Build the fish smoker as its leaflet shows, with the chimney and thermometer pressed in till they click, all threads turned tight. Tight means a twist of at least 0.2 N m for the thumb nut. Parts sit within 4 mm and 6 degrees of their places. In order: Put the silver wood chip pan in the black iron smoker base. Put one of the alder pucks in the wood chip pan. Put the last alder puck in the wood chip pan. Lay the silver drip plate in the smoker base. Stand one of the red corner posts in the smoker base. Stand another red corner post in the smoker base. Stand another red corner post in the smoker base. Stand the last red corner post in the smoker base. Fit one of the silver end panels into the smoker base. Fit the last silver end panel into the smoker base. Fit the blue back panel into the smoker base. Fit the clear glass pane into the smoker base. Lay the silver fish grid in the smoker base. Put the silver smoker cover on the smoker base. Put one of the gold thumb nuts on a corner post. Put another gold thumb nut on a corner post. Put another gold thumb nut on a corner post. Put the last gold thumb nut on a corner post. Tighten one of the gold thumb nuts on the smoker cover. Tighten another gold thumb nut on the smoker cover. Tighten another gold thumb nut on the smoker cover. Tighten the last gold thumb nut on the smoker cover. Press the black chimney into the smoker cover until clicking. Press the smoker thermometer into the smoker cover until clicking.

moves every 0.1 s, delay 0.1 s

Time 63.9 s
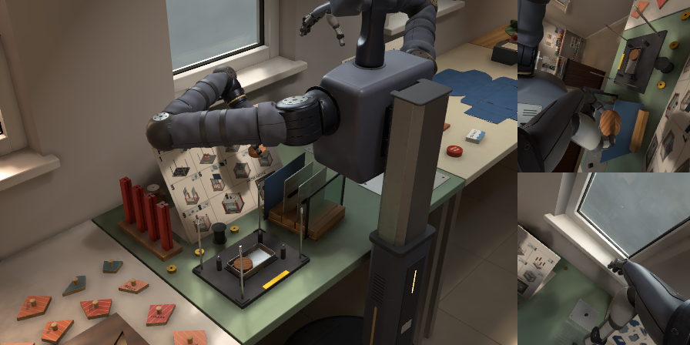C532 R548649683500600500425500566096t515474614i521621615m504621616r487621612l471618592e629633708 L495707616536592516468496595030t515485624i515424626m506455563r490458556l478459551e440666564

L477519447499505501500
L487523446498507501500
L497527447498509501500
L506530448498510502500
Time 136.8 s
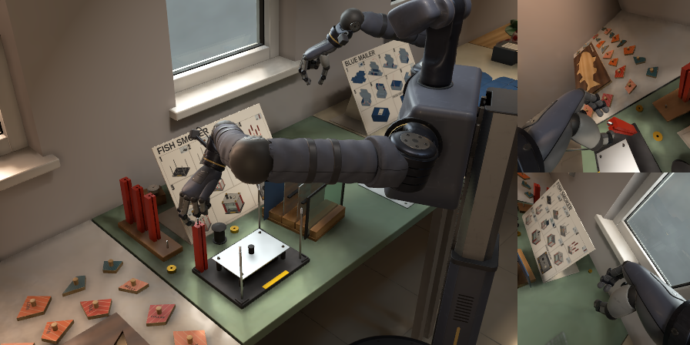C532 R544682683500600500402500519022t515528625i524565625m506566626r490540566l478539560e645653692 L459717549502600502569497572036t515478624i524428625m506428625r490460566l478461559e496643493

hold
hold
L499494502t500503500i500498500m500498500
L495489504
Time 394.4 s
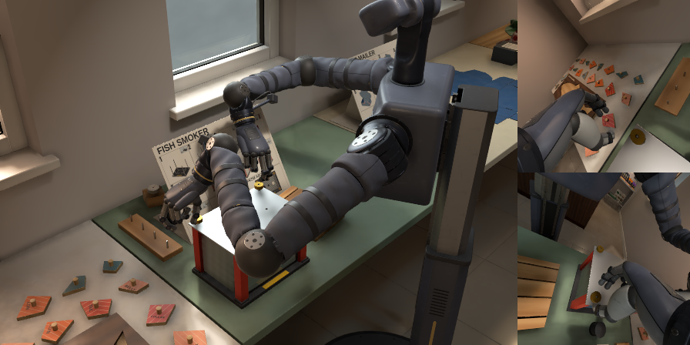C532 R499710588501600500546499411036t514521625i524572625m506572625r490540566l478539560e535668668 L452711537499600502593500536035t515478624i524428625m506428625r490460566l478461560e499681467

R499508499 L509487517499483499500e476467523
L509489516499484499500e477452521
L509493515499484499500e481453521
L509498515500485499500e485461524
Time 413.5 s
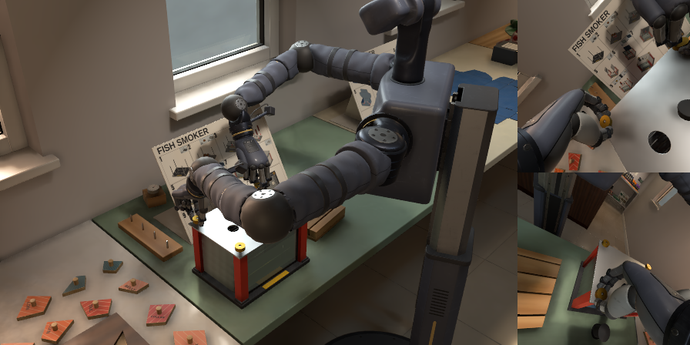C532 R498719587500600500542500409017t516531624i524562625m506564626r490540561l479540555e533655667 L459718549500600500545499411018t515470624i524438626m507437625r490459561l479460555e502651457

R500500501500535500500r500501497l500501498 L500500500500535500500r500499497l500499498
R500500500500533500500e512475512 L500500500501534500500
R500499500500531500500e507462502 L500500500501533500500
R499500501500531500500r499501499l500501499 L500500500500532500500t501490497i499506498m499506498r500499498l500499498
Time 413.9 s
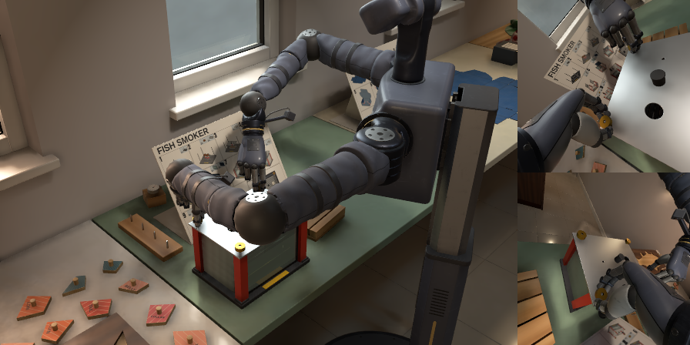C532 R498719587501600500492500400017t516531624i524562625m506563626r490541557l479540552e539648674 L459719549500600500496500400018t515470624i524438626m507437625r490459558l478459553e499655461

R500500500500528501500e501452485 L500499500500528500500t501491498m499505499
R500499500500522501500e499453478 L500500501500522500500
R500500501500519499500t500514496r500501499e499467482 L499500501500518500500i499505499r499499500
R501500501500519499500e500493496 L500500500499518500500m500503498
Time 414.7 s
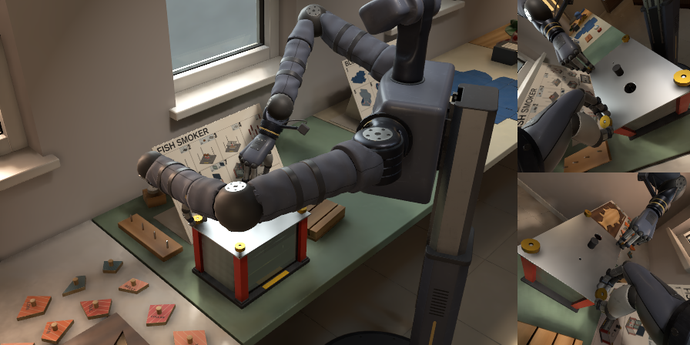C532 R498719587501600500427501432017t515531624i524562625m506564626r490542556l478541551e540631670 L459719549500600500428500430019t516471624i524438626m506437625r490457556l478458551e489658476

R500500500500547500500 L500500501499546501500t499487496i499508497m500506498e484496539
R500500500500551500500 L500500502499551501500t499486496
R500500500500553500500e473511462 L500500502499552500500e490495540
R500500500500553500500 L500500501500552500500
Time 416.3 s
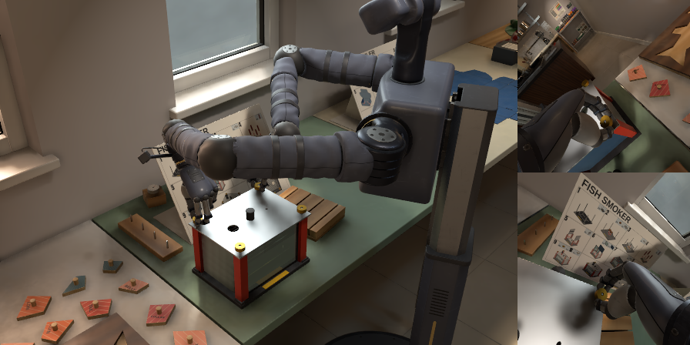C532 R498719587499600500447500585017t515530624i524562625m506563626r490542556l478541551e522650642 L459719549500600500444500583018t516471624i524438625m506438625r490457556l478458551e480649505

R501500501500479500500t500498500i500502500m500502500r500499500 L501500501500479500500t500502500i500498500m500499500
R501500501500470500500t499497500i500503500m500503500 L501500500500471501500t500503500i499497499m500497499e500503495
R501499501500461500500t499496500i500504500m500504500e512484527 L501500500500462501500t500504500i500496500m500496500
R500499501500454500500t499494500i500506500m500506500r500500503l500499501 L500499500500454500500t500505500i500494500m500494500r500501502l500501503
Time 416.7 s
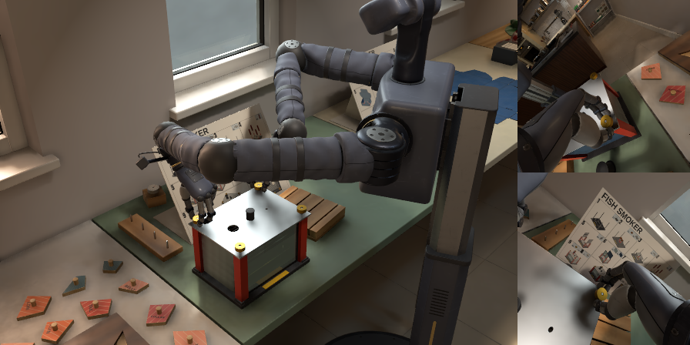C532 R498719587500600500424500565022t515528625i524564625m506565626r490542556l478541551e524647647 L459719549500600500422500562023t516473624i524435626m506435625r490457556l478458551e480650504

R500500500500450500500t500496500m500504499r500499504l500498505e522486541 L500500499501449500500t500503500i500495500r500502506e504505472
R501500500500447500500t500498500r500497504 L500501499501447500500r500500505l501502506
R501499500500446500500r500499506e528488540 L500500499500447500500r500500503l500501503e511502461
R501499501499447500500l501500502 L500499499500447500500r500500502l500500503
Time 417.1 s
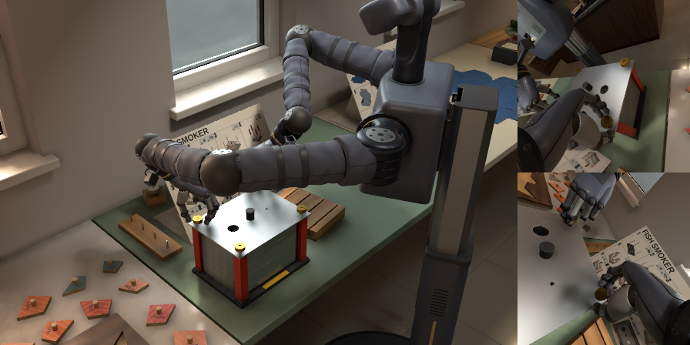C532 R498719587500600500400500497032t515523625i524570625m506571625r490540560l478539555e532641663 L459719549500600500400500493032t515477624i524430625m506430625r490459561l478460554e482652493

R500500501499453500500l501500502e519479517 L500499499501452501500m501500500r500500502l500500502e515498458
R500500500499460499500r500500502 L501500499501460500500r500500502
R500499499499464499500l500500502e503459484 L501500499501465500500r500500502
R498499500499472500500r500500501 L500500499501472500500l501500501
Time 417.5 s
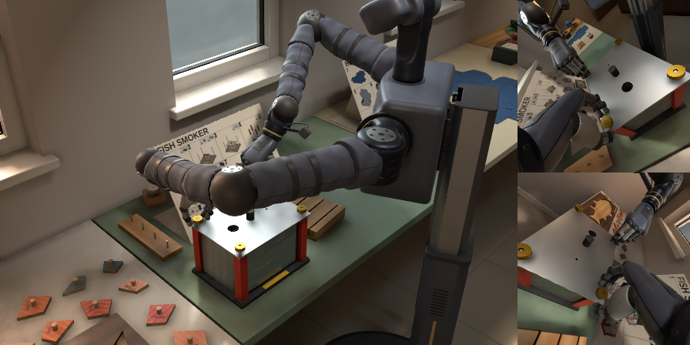C532 R499719588501600501426501432033t515523625i524570625m506571625r490540565l479539558e540632671 L459718549500600499429500430033t515477624i524429625m506430625r490459563l478460558e488652477

R496498501499481501500e499488492 L500500499500480501500r500500501
R498499501499484501500l500500501e501520513 L500500500500483501500r500501501l501500501
R500500502500479500500e502548527 L501500502500480500500
R500500502500473500500e502565527 L501500501500474500500r500501501l500501501
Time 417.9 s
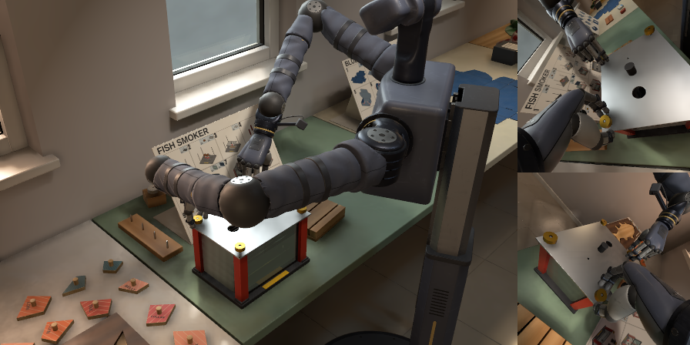C532 R498718587500600500454500411033t515523625i524570625m506571625r490540566l478539559e540627668 L459719548500600500458500409033t515477624i524429625m507430625r490459565l479460559e493651469

R500500501500470500500e500565516 L500499500500471500500
R500500500500469500500 L500500499500469500500e513491484
R500500499500468500500e491532492 L501500498500468500500e512485487
R500500499500467500500 L501500499500468501500
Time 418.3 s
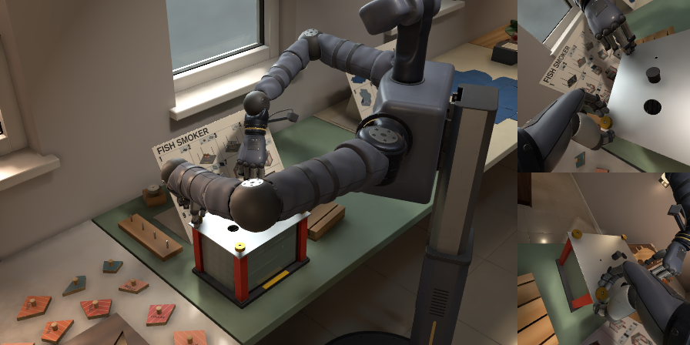C532 R498719588501600500494500400033t515523625i524570625m506571625r490540566l478539560e540651675 L459719549500600499499499400033t515477624i524429625m507430625r490460566l478461560e498649462

R500501500500468500500 L501500500500469500500
R499500500500470500500 L501499501500470500500e505496495
R500501500500470500500 L501500501500470500500e503507496
R500500500500468500500 L500500500500468500500e501517497
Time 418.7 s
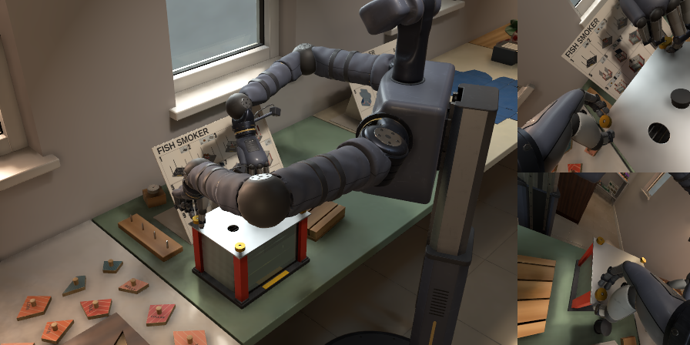C532 R498719588501600500541500409033t515523625i524570625m506571625r490540566l478539560e534659668 L459719549500600499544499410033t515477624i524429625m507430625r490460566l478461560e501644459

R499500499501465500500 L499500499500464500500e498523500
R499500499501463500500 L499499500500462501500
R500500500501463500500e485496469 L499500501500462501500
R500500500500465500500e486490469 L499499502500464501500
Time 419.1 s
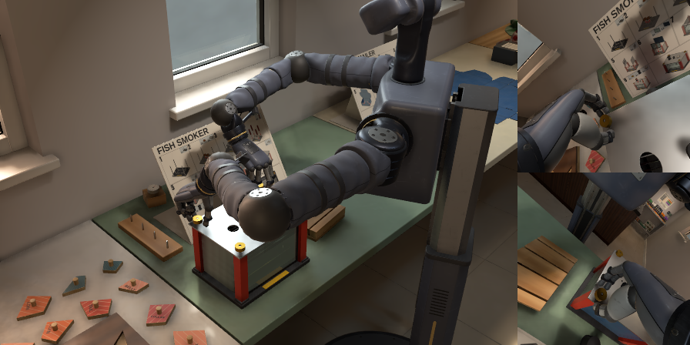C532 R498719587501600500581500441033t515523625i524570625m506571625r490540566l478539560e527660656 L459719549501600500583499444033t515477624i524429625m507430625r490460566l478461560e501652459

R500500500500472500500 L500500501500471500500e486505517
R500500500501480501500 L501500500500480500500
R500500500501490501500e497497492 L501501500499490500500
R500499500500497500500
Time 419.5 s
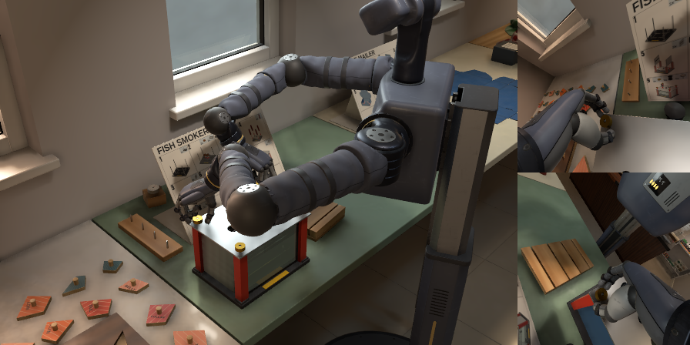C532 R498719587500600500598500480033t515523625i524570625m506571625r490540566l478539560e523659646 L459719549500600501599500484033t515477624i524429625m507430625r490460566l478461560e495654465

hold
L501500500500500500500
hold
L500500500
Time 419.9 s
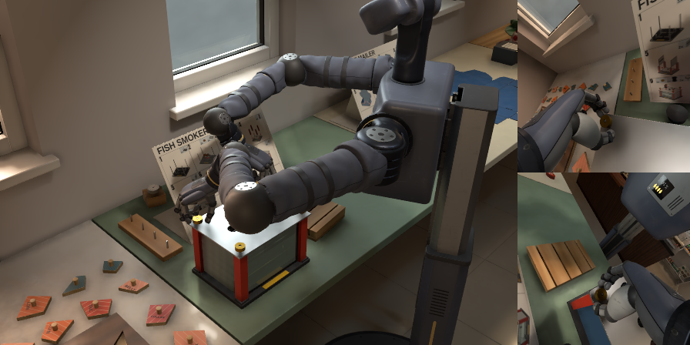C532 R498719587500600500599500483033t515523625i524570625m506571625r490540566l478539560e523658645 L459719549500600500599500487033t515477624i524429625m507430625r490460566l478461560e494653466

Rt500506500i499495500m500495500 Lt500495500i500505500m500505500
hold
R500500500500501500500t500506500m500495500 L500499501500501500500i500505500m500505500
R500500500500502500500t500505500i500495500m500495500 L500499500500502500500t500496500i500505500m500505500
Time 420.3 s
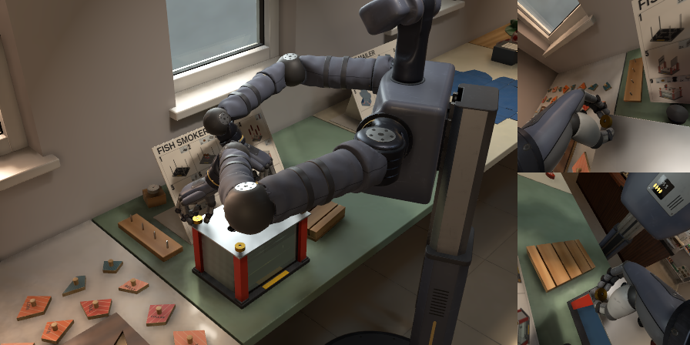C532 R498719587500600500598500483024t515528625i523566625m506566625r490540566l478539560e523658645 L459719549500600500599500486025t516473624i524433625m507434625r490460566l478461560e494653466

R500500500500503500500t500505500m500495500 L500499500500503500500i500505500m500505500
R500500500500508500500t500501500i501500500m500499500 L500500500500508500500t499496500i500505500m500500499
R500500500500514500500t501506498i500498499m500497498r500500499l501500499 L500500500500514500500t500497499i499502499m499503498
R500500500500522500500t502511496i499496498m500495497r500500497l501500497e508499519 L501500500500522500500t500492498i499503499m499505498r500500498l501499498
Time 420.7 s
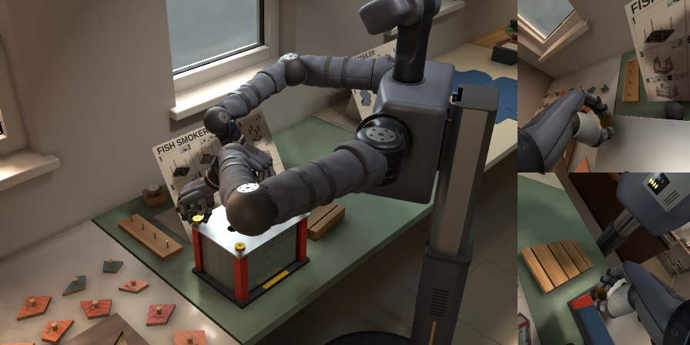C532 R498719587500600500596500473020t514530625i524565626m506565626r490540566l478539560e523658647 L459718549500600500597500477020t516471625i524437626m507435626r490460566l478461560e495653465

R500500500500529500500t502514495i498493498m500493497 L500500500500530499500t501488497i499505498m499507498r500500497
R501499500500535500500t502513496m500494498r500500497l501500497 L500500499500535499500t500491498m500505499l501499497
R501499500500537500500i499492498r500500497l501500498e517498533 L501500499500537500500t500490497m500505498r500500497e511493488
R501499500499536501500t502513496i499493498l500500498 L501500499500536500500t499489496i499506498r500500497l500500498
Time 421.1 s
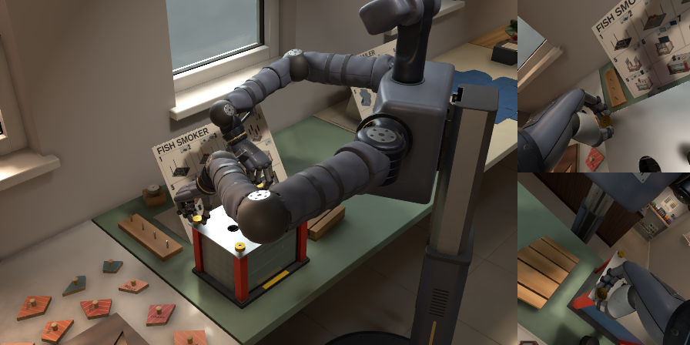C532 R498719587501600501575500433018t515531624i524564625m506563625r490540562l479539556e527659656 L459719549501600499577499436019t516470624i524437625m506437625r490460563l479460557e501653459

R501499500499534501500r500500497l500500498 L500500499501535500500t500487496i499507498m500506498l500500498
R500499500500533500500l500500498e516493524 L500500499501534500500r500500497l500500498
R500499500500533500500r500501497l500501498 L500500500500533500500l500499498
R500499500500534500500e515484520 L500500500500533500500r500499497l500499498e493510508
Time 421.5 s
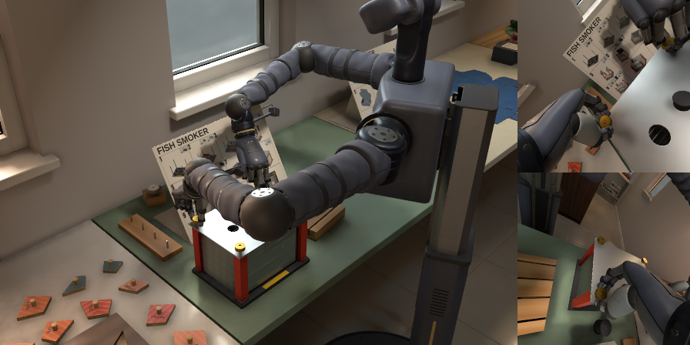C532 R498719587500600501532501405017t515531624i524564625m506563625r491540559l479540554e534656668 L459719549501600500536499407018t516470624i524437625m506437625r490460560l479460554e502651457

R500499500499534500500 L500500500501534500500
R500499500499532500500r499501498l500501498e510474509 L500500500501534500500t499487496r500499498l500499498
R500499500500531500500e506461501 L500500501500532500500
R500499500500531500500 L500500501500531500500
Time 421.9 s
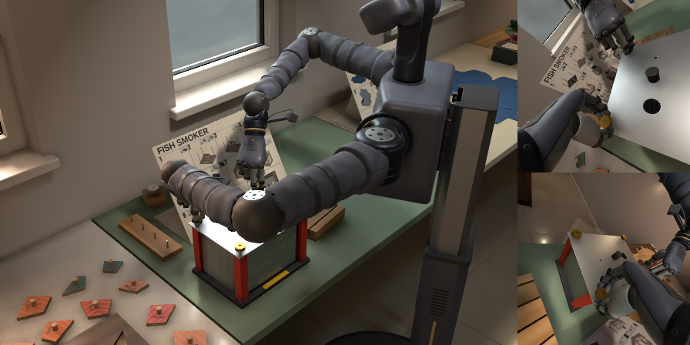C532 R498719588501600500483500401017t515531624i524564625m506563625r490541557l478541552e540648675 L459719549500600500487500401018t516470624i524437625m506437625r490459557l478459552e498655462

R500499500500528500500r500502499 L500500500500528500500r500499499l500500499
R501499500500525500500e500473490 L500500501500525500500
R501500499500524500500e501500502 L500500501500524500500
R501500499500528500500e502531513 L500500501499528500500
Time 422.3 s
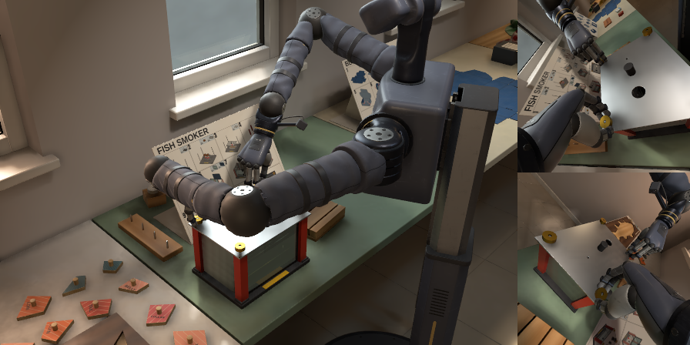C532 R498719587501600500446501416017t515531624i524564625m506563625r490543556l478541551e541632671 L459719549500600500449501414018t516471624i524437625m506437625r490458556l478458551e493657469

R501500500500533500500e501546514 L500500501499533501500
R500500500500539500500 L500500501500538501500
R500500500500546500500 L500500501500545500500
R500499500500551500500 L500500501499550500500e484495543
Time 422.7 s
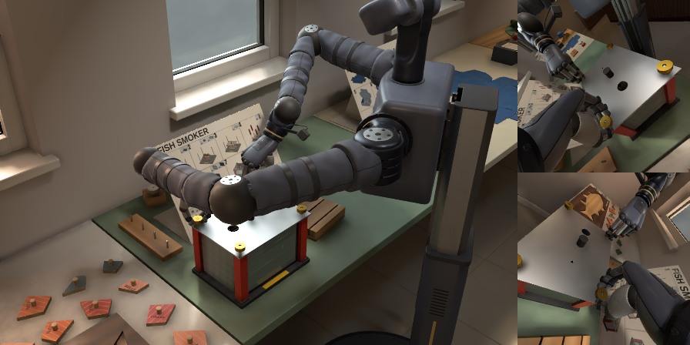C532 R498719587501600500411501454017t514531624i524564625m506564625r490543556l478541551e540646675 L459719549500600501413500451018t516471624i524437625m506438625r490458556l478458551e487658480

R499499500500553500500 L500500501499552500500
R500500500501553500500e471513457 L500500501499552501500e489493538
R500499500501552500500e473508454 L500500501499552501500
R500499500501549500500t504513496l500501500e478507457 L500500501499549501500e495488525
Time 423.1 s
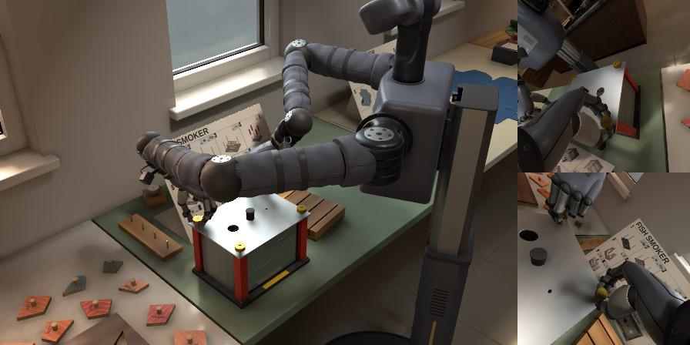C532 R498719587500600499404500530017t514531624i524563625m506563625r490543556l478541551e530653662 L459719549500600501403500526018t516470624i524437625m506438625r490458556l478458551e481656497

R500500500501543500500e483498462 L501500502499543501500e498483518
R500499500501535499500e488487467 L501499501499535501500t498487497i498507498r500499499e499482512
R500499500501527499500e492486475 L500500501499526500500
R500499500501519499500 L500500501500518500500
